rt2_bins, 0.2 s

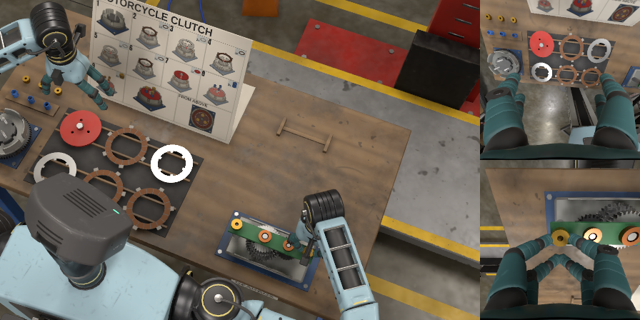R 323 -376 91, 0 0 -100, 8 100 0, 18, tips 18 -16 130, 19 18 130, -19 4 130, -19 -5 130. L 433 199 307, 0 0 -100, 0 -100 0, 112, tips 19 66 131, 19 -66 131, -19 -66 131, -19 66 131. Base. Camera -175 -340 1466, 43 12 -90, 29 -96 1

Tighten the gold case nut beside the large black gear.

0 128 125 128 129 129 101 250 128 128 128 128 128 128 128 128 128 128 128 128 129 128 128 128 128 128 0 128 128 128 128 128 128 128 128 128 128 128 128 128 128 128
